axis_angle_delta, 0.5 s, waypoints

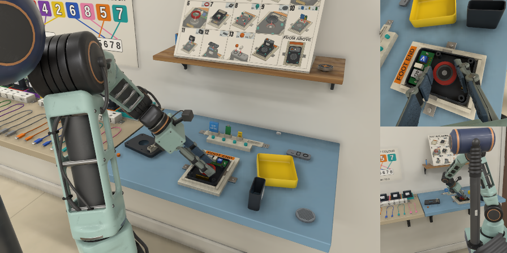R 458 124 45, 47 -48 -74, -72 -69 -1, 45. Base. Camera -148 -317 578, 68 56 -48, 63 -77 -1

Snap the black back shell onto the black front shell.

position: 0.0 0.0 0.3; gripper: 6.0
base: 0.0 0.0 0.0
